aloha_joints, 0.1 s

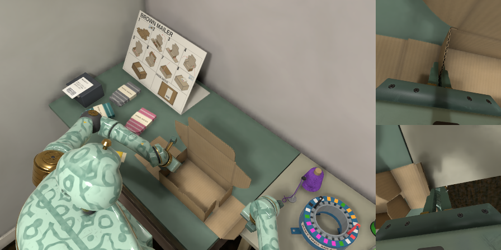R joints 55 53 -55 105 106 -111 82, 460 -282 77, 6 9 -99, -5 -99 -10, 11. L joints 69 37 -91 113 60 -90 108, 484 134 28, 52 -2 -86, -4 -100 -1, 3. Torso joints 382. Base. Camera -30 -419 1258, 45 43 -79, 69 -72 0
[1.199, 0.654, -1.596, 1.965, 1.041, -1.578, 1.878, 0.03, 0.968, 0.932, -0.957, 1.836, 1.851, -1.933, 1.434, 0.10, 0.382, 0.000, 0.000, 0.000]

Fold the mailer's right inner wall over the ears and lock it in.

[1.183, 0.648, -1.607, 1.956, 0.997, -1.574, 1.891, 0.00, 0.996, 0.867, -0.971, 1.818, 1.933, -1.931, 1.460, 0.11, 0.381, 0.000, 0.000, 0.000]
